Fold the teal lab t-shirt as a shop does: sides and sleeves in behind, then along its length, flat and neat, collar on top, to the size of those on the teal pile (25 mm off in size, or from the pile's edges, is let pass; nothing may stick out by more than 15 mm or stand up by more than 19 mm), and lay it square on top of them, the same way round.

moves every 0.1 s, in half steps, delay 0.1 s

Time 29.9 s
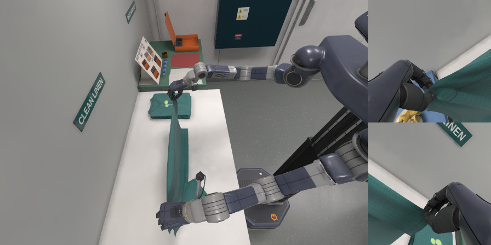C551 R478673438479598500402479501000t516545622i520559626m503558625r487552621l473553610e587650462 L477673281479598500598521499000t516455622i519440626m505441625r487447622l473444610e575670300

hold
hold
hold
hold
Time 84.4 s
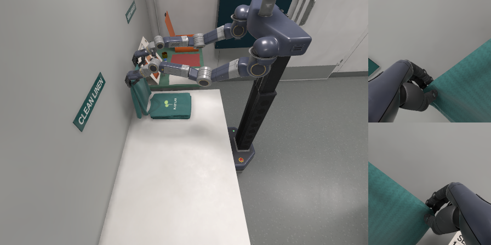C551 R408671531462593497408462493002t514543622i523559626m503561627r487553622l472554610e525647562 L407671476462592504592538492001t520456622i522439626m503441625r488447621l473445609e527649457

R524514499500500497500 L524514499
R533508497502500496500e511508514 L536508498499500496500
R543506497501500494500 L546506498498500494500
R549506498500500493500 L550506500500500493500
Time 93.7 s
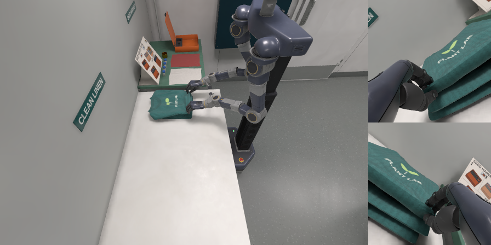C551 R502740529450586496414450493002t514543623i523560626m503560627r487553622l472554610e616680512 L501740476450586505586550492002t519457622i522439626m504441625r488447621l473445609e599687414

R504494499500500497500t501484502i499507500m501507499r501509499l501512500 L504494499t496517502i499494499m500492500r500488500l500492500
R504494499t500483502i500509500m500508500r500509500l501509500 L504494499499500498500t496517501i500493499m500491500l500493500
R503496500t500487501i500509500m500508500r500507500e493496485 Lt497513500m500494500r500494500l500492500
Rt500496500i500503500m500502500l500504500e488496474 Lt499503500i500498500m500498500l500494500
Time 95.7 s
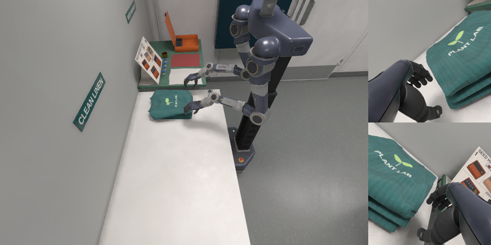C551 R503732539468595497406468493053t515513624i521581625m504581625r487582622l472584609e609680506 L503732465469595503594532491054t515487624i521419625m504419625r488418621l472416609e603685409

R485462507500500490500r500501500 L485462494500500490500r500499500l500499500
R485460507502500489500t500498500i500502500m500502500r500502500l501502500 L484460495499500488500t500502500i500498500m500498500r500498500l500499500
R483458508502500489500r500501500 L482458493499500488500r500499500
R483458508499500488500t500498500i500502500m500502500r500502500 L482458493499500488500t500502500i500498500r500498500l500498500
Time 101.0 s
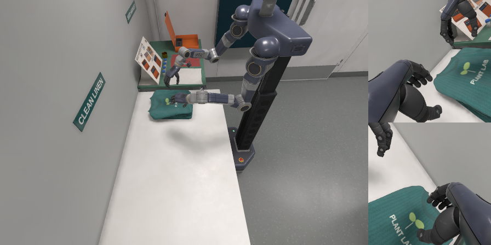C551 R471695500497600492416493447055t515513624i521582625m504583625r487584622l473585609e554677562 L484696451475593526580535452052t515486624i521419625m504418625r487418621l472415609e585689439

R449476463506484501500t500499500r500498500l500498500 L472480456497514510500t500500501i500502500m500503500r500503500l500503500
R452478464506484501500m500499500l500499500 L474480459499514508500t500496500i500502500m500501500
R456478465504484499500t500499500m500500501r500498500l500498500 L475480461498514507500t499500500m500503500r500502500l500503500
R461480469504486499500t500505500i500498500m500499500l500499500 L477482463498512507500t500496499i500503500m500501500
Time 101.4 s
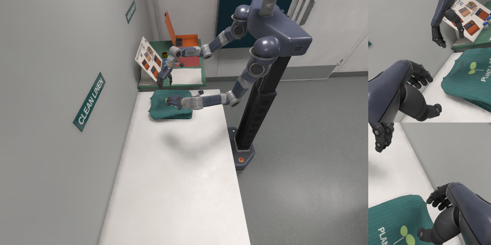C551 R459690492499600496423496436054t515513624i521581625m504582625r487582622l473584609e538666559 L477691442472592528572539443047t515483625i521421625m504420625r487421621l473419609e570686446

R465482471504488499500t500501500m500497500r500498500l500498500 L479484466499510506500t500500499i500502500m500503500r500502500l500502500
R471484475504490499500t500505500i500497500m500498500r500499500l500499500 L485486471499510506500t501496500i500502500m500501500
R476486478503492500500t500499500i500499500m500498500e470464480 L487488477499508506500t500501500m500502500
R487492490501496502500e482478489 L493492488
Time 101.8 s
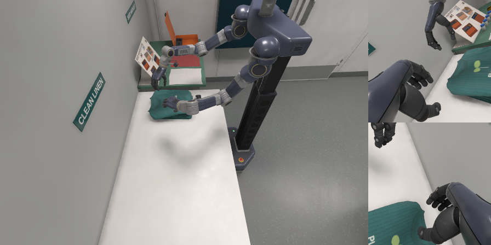C551 R451687486501600500429500430049t515516624i521579625m504580626r487580622l472582609e528657553 L472688435470591530565542437043t515481624i521424625m504423625r487423622l472421609e558682445

R497496500
hold
R504498502t500499500
hold
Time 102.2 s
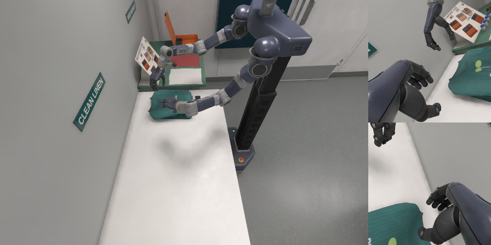C551 R450686486500600500430500429049t515515624i521579625m504580625r487580622l472582609e526654552 L472688434470591530565542437044t515482624i521424625m504424625r487423622l472421609e555681445

hold
B503501499
B513503498
B525505497
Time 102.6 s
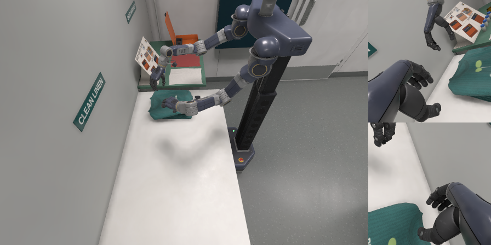C551 R450686486500600500430500429050t515514624i521579625m504580625r487580622l472582609e526655552 L471687434470591530565543437044t515482624i521424625m504424625r487423622l472421609e555681445

B533507496
B533507495
B528506496
B516504497
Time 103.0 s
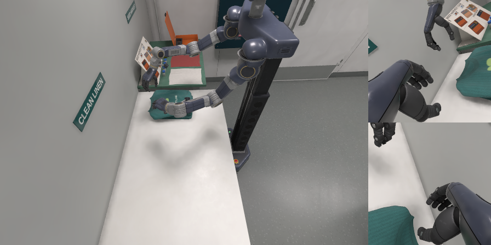C551 R434687484500600500429500430050t515514624i521579625m504580625r487580622l472582609e514654550 L455689433471591530564542436044t515482624i521424625m504424625r487423622l472421609e542680443

hold
L520490503
R512492503
hold
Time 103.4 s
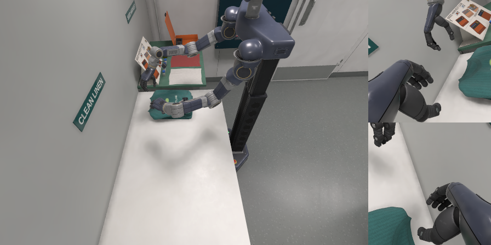C551 R435685485499600500428499430050t515514624i521579625m504580625r487580622l472582609e511655550 L455687433470590530563543436044t515482624i521424625m504424625r487423622l472421609e538681442

hold
hold
hold
hold
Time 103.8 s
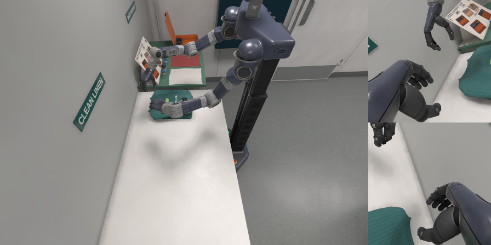C551 R432687484500600500428500430050t515514624i521579625m504580625r487580622l472582609e510654550 L453688432471591530564542436044t515482624i521424625m504424625r487423622l472421609e538681442

hold
hold
R500504500 L500502500
R499512498e498510497 L497512500e496510501
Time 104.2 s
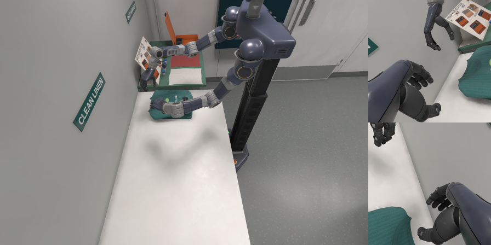C551 R433686485500600500428500430050t515514624i521579625m504580625r487580622l472582609e510655550 L454688433470591530564542436044t515482624i521424625m504424625r487423622l472421609e538681442

R502524499e499526498 L500526500e497526500
R503536500e499536498 L503538500e497538500
R504546502e500542497 L503544500e500542500
R504548502e500544497 L503548500e502542499
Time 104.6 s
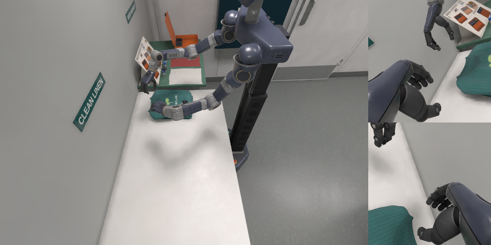C551 R433693484500600500428500430050t515514624i521579625m504580625r487580622l472582609e510660550 L453695432470591530564542436044t515482624i521424625m504424625r487423622l472421609e538686442

R503542500e500540497 L503544500e500540500
R503538500e499538498 L503538500e497538500
R503538500e499538498 L503536500e497538500
R503538500e498538497 L503538500e497538500
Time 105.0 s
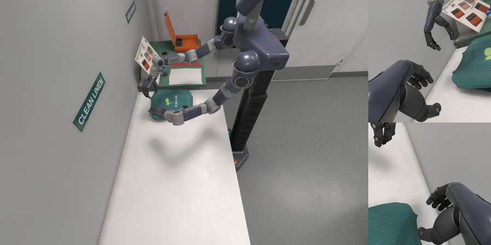C551 R433703484500600500428500430050t515514624i521579625m504580625r487580622l472582609e511669550 L454704432470591530564542436044t515482624i521424625m504424625r487423622l472421609e539695442

R503538500e498538497 L503538500e497538500
R503540500e498538497 L503540500e497538500
R503538500e498538497 L503536500e496538501
R503538500e498538497 L501538502e496538501
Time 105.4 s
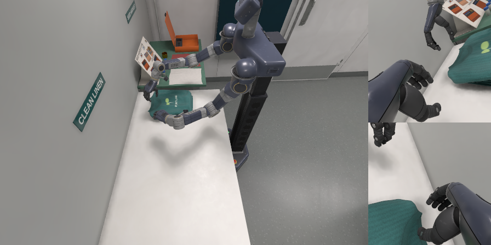C551 R433713485500600500428500430050t515514624i521579625m504580625r487580622l472582609e511680550 L454715432470591530564542436044t515482624i521424625m504424625r487423622l472421609e539706442

R502536499e498538497 L501538502e497538500
R500534500e496536498 L503534500e497538500
R501526502e494532499 L503526500e491536502
R503514500e496520501 L502512499e491522502
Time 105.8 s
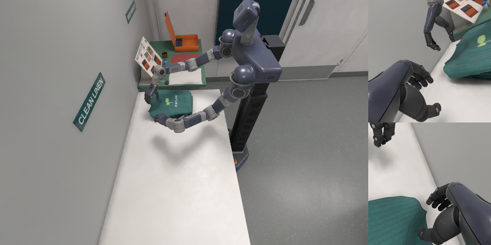C551 R433720484500600500428500430050t515514624i521579625m504580625r487580622l472582609e511687550 L454722433470591530564542436044t515482624i521424625m504424625r487423622l472421609e538713442

R503502500
L503498500
hold
hold
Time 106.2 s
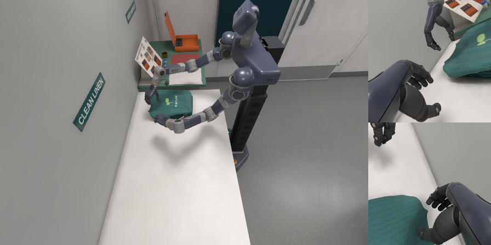C551 R433721484500600500428500430050t515514624i521579625m504580625r487580622l472582609e510689550 L454722432470591530564542436044t515482624i521424625m504424625r487423622l472421609e538716442

hold
R502500503 L501500502
R503498508 L500500507 B500500502
R505498514500502500500 L500500513500502500500 B501501505
R505498519500504500500 L498500517500504500500 B501501508
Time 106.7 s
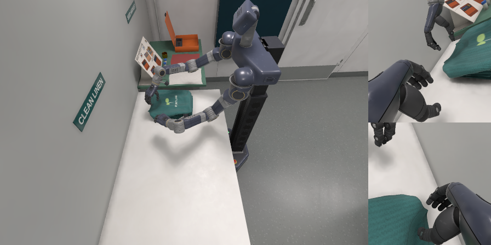C551 R433721485500600500429500430050t515514624i521579625m504580625r487580622l472582609e510690550 L454723433470591530564542436044t515482624i521424625m504424625r487423622l472421609e538716442

R503500523500504500500 L496500521500504500500 B501502510
R505500529500504500500 L495498526500504500500 B500502512
R507498535500506500500 L496498531500506500500 B501502513
R506498541500508500500 L495498536500508500500 B501503515
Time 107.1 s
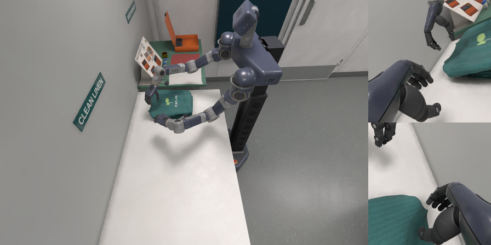C551 R433721485500600500428500430050t515514624i521579625m504580625r487580622l472582609e510692550 L453723433471591530564542435044t515482624i521424625m504424625r487423622l472421609e539715440

R505500546500508500500 L493498540501508502500 B501503517
R506500548500506500500 L491500542501506502500 B501503519
R508498550500506500500 L492500546500508500500 B501503521
R508498554500508500500 L492498549500508500500 B501504521
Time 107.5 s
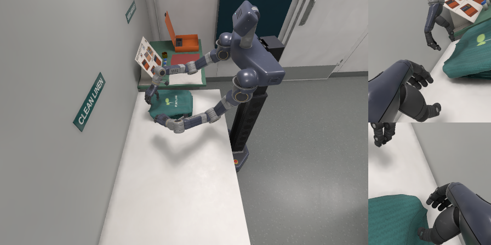C551 R433721485500600499428499430050t515514624i521579625m504580625r487580622l472582609e509694550 L453723433471591531564542435044t515482624i521424625m504424625r487423622l472421609e541715439

R508500557502510499500 L492498549500508500500 B501504522
R508498557500510500500e519506531 L490498550500510500500 B502504523
R508498557500510500500 L490500550500510500500 B502504523
R506500558502510499500 L490500553500510500500e496492518 B501504523
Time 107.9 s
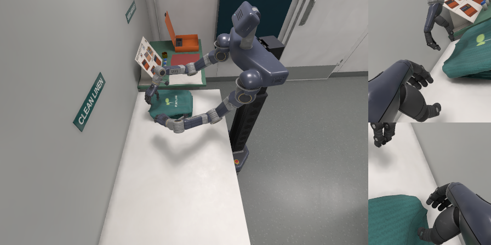C551 R433721485500600499428499431050t515514624i521579625m504580625r487580622l472582609e509697549 L453723433471591530563542435044t515482624i521424625m504424625r487423622l472421609e543714435

R506500558502508499500 L492498552501508502500e496492518 B501504523
R511498557500508500500 L493498550501508502500 B501504523
R510500556500508500500 L492498549500508500500 B501503522
R507500552500508500500 L491498547500508500500 B501503521
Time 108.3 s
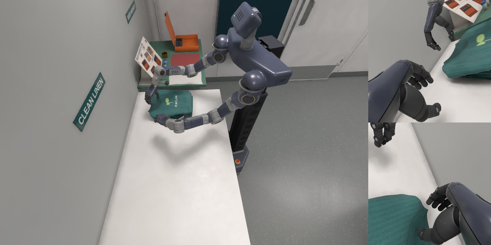C551 R433721485500600500428500430050t515514624i521579625m504580625r487580622l472582609e509699547 L454723433471591530564542436044t515482624i521424625m504424625r487423622l472421609e545713433

R506498551500508500500 L491500544498508501500 B502503520
R505498546500508500500 L493500540498508501500 B501503519
R506498541501508502500 L493498538501508502500 B501503517
R508498537500506500500 L495498534501506502500 B501503515
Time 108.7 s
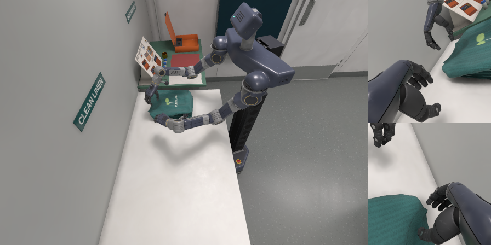C551 R433721485500600499428499430050t515514624i521579625m504580625r487580622l472582609e509701545 L453723433471591530564542435044t515482624i521424625m504424625r487423622l472421609e546713432

R505498534502504499500 L496498528500506500500 B501503513
R505500529502504499500 L497500525 B501502512
R504500522500504500500 L497500520500504500500 B501501510
R503498518 L498498514 B500501507
